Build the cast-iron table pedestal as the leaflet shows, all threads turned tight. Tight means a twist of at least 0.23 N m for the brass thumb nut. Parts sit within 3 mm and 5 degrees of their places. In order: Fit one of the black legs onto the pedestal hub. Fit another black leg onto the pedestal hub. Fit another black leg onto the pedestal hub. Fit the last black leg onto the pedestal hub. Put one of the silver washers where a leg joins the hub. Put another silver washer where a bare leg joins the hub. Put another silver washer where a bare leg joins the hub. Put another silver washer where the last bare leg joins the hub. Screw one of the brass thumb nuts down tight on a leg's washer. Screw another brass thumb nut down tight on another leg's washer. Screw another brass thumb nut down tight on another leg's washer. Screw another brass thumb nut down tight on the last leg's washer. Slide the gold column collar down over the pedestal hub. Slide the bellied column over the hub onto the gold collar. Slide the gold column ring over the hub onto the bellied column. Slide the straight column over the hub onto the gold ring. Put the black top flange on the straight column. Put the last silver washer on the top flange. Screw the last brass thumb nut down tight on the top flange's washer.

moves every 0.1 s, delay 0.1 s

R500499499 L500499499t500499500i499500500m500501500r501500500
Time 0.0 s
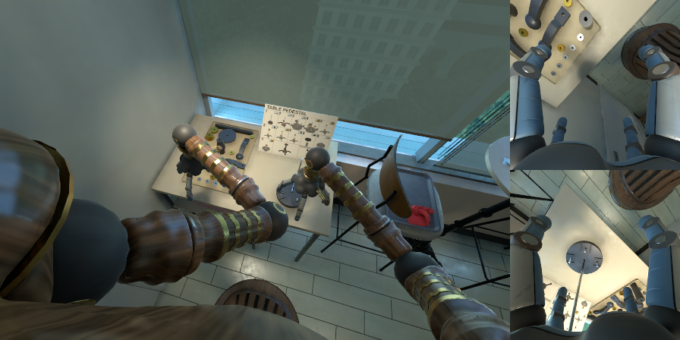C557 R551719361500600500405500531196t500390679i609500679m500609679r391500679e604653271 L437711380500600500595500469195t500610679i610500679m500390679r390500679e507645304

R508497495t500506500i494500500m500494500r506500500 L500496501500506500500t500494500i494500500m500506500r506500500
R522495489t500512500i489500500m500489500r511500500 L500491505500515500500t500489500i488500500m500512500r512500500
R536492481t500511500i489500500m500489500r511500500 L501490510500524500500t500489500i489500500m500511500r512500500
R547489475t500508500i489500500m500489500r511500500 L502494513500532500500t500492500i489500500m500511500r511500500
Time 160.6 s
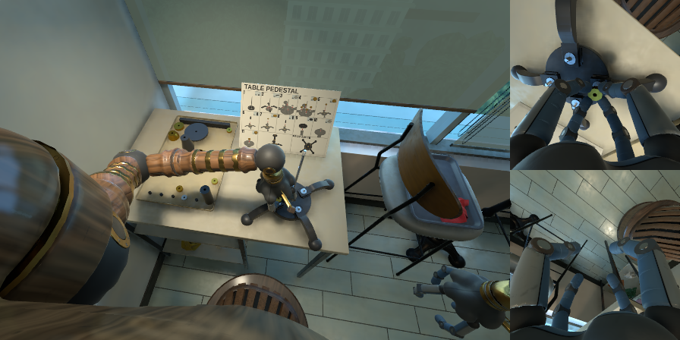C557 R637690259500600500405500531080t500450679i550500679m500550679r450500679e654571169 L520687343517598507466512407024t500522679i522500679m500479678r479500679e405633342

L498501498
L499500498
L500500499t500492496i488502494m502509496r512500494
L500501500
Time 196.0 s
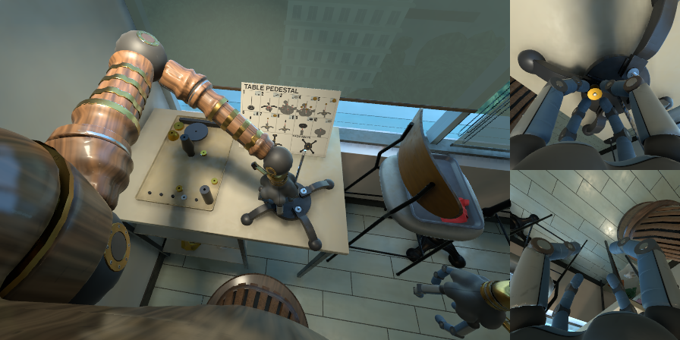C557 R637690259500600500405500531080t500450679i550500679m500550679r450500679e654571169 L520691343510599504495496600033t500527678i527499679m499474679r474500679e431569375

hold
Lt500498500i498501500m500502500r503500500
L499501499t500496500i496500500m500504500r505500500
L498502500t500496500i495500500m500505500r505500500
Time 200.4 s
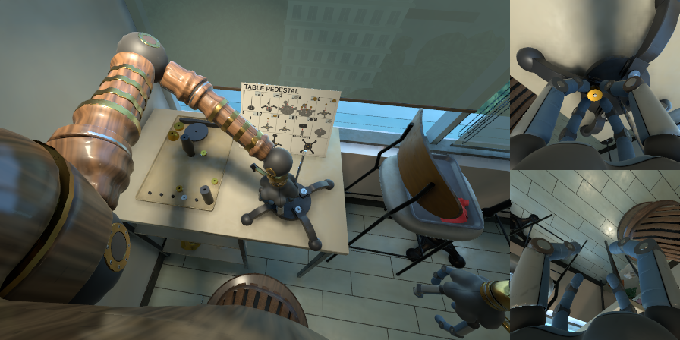C557 R637690259500600500405500531080t500450679i550500679m500550679r450500679e654571169 L521692343509599505494496600030t500525678i525500679m500475679r474500679e432569375

L499499499500504500500t500496500i498500500m500506500r505500500
L499500499502523501500t500501500i500500499m500506499r505500500
L499500499503539502500m500501499r505500500
L499499499502529502500t500498499i497501499m501503499r501500499
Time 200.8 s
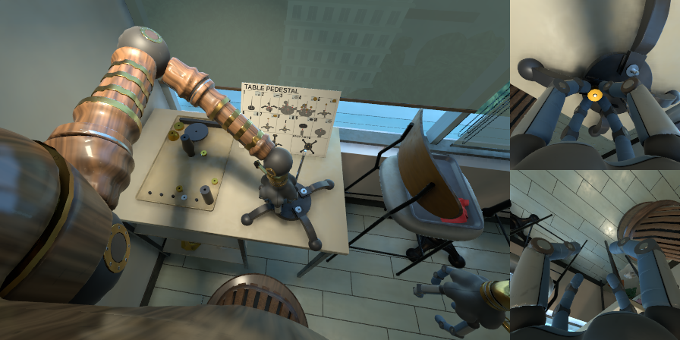C557 R637690259500600500405500531080t500450679i550500679m500550679r450500679e654571169 L521692342509599504518494598025t500524679i524499679m499480680r479500679e434566376

L499499500501510501500t500489495i485502493m502513493r512499493
Lt500482491i473502485m502526485r523500485
Lt500478487i466502479m502533478r530500480
Lt500483491i474502486m502525485r522500487
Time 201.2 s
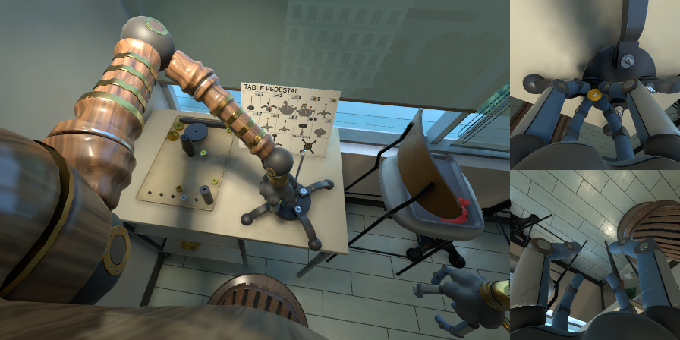C557 R637690259500600500405500531080t500450679i550500679m500550679r450500679e654571169 L520692342509600504534493594021t500522678i523498679m498482679r482500678e437562376

Lt500495497i492501496m501508496r507500496
Lt500501500i501501500m501498500r499500500
Lt500502500i502501500m501498500r498500500
Lt500502500i502501500m501498500r498500500
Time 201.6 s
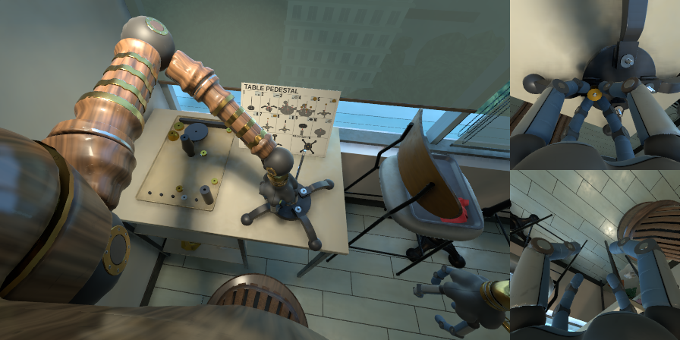C557 R637690259500600500405500531080t500450679i550500679m500550679r450500679e654571169 L520692342508600504534493594024t500524679i525497679m497480679r480499678e438562376

Lt500502500i502501500m501498500r498501500
Lt500503500i503501500m501497500r497501500
Lt500501500
Li501500500r498500500
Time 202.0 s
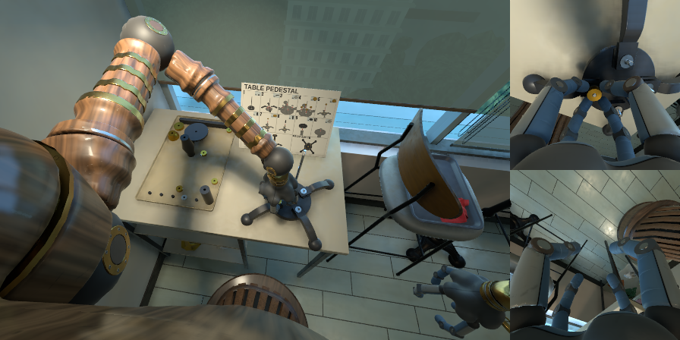C557 R637690259500600500405500531080t500450679i550500679m500550679r450500679e654571169 L521692343509600504534493594030t500527679i528498679m498477679r477500678e438562376

Lm500496500r497500500
L499500499500497499500i499501500m501497500
L499499499498478498500t500501500r498500501
L498497499496461498500i499501500m501499500r498500501e481522498
L497498500497471499500
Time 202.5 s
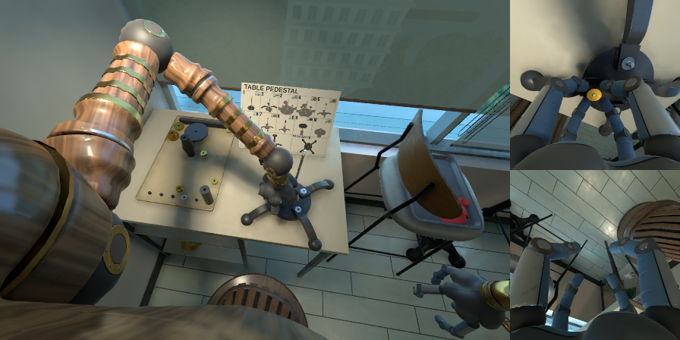C557 R637690259500600500405500531080t500450679i550500679m500550679r450500679e654571169 L521692343509599504520494598034t500526679i528499679m499473679r474500678e435565376

L499499500500490500500i500501500
L500500499500498500500
L499499499500500500500
L498499500t500498500i496500500m501503500r503500500
